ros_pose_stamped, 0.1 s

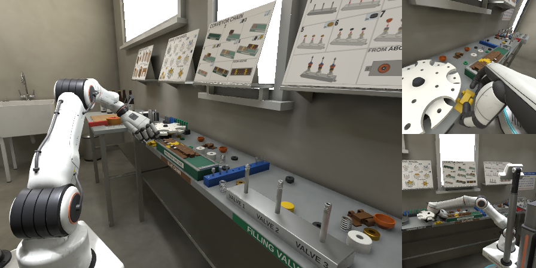R 637 394 35, 48 6 -88, 12 -99 0, 28, tips 23 32 155, 23 101 157, 9 62 106, -14 57 94, -30 55 85. Base. Camera -39 -573 364, 72 64 -25, 67 -75 1
pose: {position: {x: 0.6366, y: 0.3935, z: 0.0347}, orientation: {x: -0.967, y: -0.060, z: -0.248, w: 0.015}}
gripper: {position: 0.0278}
thumb: {thumb_x: 0.0234, thumb_y: 0.0323, thumb_z: 0.1550}
index: {index_x: 0.0233, index_y: 0.1010, index_z: 0.1568}
middle: {middle_x: 0.0086, middle_y: 0.0618, middle_z: 0.1060}
ring: {ring_x: -0.0142, ring_y: 0.0570, ring_z: 0.0943}
little: {little_x: -0.0304, little_y: 0.0555, little_z: 0.0848}
base: {forward: 0.0000, left: 0.0000, turn_left: 0.000}

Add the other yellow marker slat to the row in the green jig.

pose: {position: {x: 0.6419, y: 0.3950, z: 0.0226}, orientation: {x: -0.966, y: -0.031, z: -0.257, w: 0.007}}
gripper: {position: 0.0277}
thumb: {thumb_x: 0.0234, thumb_y: 0.0325, thumb_z: 0.1550}
index: {index_x: 0.0233, index_y: 0.1011, index_z: 0.1568}
middle: {middle_x: 0.0086, middle_y: 0.0626, middle_z: 0.1056}
ring: {ring_x: -0.0146, ring_y: 0.0569, ring_z: 0.0942}
little: {little_x: -0.0294, little_y: 0.0550, little_z: 0.0844}
base: {forward: 0.0000, left: 0.0001, turn_left: 0.000}
